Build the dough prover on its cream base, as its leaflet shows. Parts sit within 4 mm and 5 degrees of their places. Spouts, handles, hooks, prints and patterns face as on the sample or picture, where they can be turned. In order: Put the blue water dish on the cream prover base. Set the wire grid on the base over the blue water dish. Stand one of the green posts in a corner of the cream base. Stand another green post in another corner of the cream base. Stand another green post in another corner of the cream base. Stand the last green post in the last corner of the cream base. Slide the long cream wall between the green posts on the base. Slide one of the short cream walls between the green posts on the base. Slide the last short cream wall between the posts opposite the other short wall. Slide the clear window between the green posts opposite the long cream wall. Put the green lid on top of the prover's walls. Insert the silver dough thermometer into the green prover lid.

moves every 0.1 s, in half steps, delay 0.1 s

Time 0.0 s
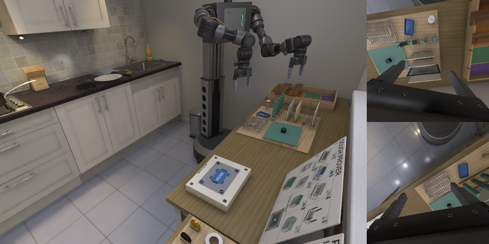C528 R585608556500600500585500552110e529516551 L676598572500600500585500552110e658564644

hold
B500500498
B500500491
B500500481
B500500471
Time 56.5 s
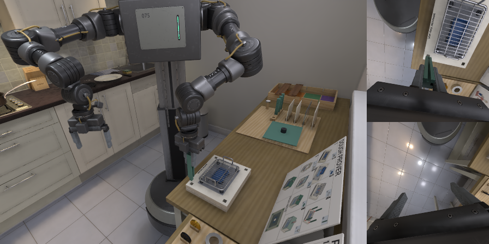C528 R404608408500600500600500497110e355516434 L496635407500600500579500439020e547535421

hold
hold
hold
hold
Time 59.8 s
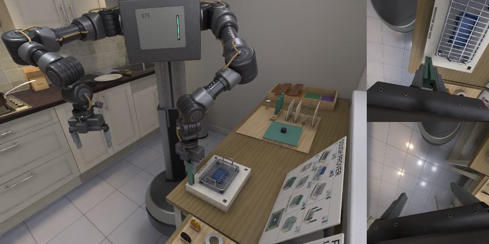C528 R404608408500600500600500497110e355516434 L496644407500600500579500439020e545541423

hold
hold
L500498500500500500515
hold
hold
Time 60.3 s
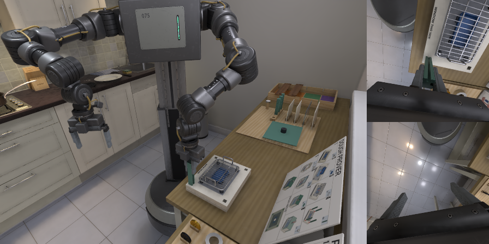C528 R404608408500600500600500497110e355516434 L496644407500600500579500439029e545541423

hold
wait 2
L500490500
L500474500
L500446500
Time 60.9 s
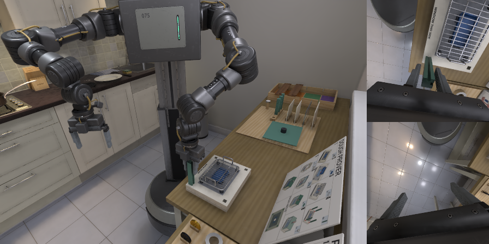C528 R404608408500600500600500497110e355516434 L496643407500600499579500439035e546540423

L501428503
L510420507
L523428517500500500505e542450490
L548450531
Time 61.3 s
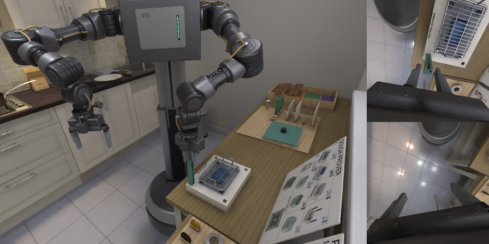C528 R404608408500600500600500497110e355516434 L497629408500600499579500439035e551531420

L570470545
L590488558502498501500
L601496565
L605500569
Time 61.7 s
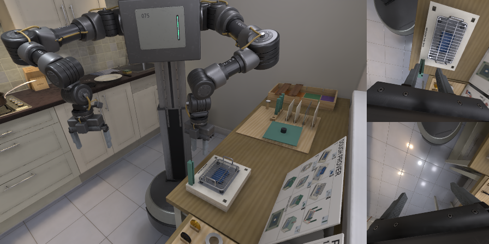C528 R404608408500600500600500497110e355516434 L511624416499600499580500440040e569529424

L603500568501498498500
L602498568e597490553
L602500568e598488560
L603498568e600488571
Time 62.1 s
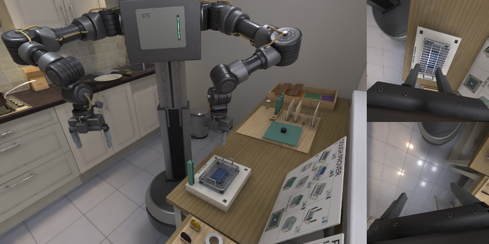C528 R404608408500600500600500497110e355516434 L531623429500600499580500440040e589527434

L605500569e600488582
L605498569502498501500e598480590
L604500567
L602498568
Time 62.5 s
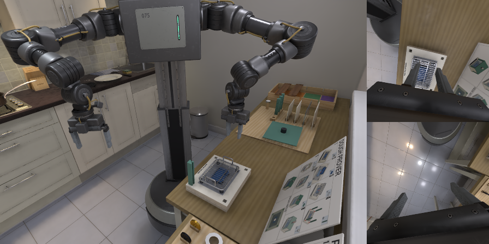C528 R404608408500600500600500497110e355516434 L552623442499600500581500441040e608524451

L601498569
L598498570
L598500575500498500500
L593500581
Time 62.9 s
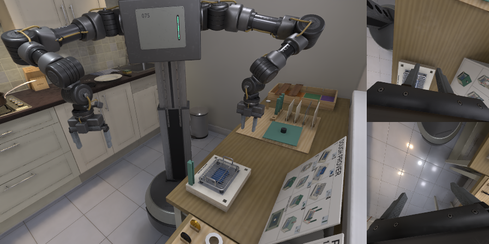C528 R404608408500600500600500497110e355516434 L571623455499600500581500441040e623519474

L587498585
L583498590
L577498594500498500500
L575498600
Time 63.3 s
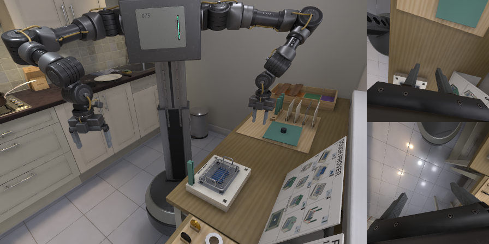C528 R404608408500600500600500497110e355516434 L588623471499600500581501442040e630510497

L570498602
L569498604e501446598
L568498605e496452590
L568498605500498500500e490454583
